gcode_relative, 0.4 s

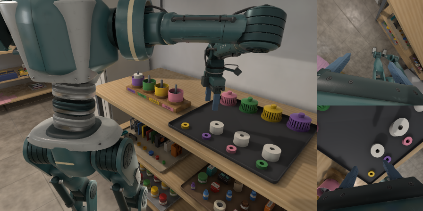R 214 -455 122, 1 0 -100, -96 -29 -1, 72. L 302 284 257, 0 0 -100, 0 -100 0, 110. Base. Camera -576 -379 502, 88 16 -45, 16 -99 -2

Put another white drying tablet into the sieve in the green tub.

T1 G91 G1 X-22.4 Y-24.3 Z-48.5
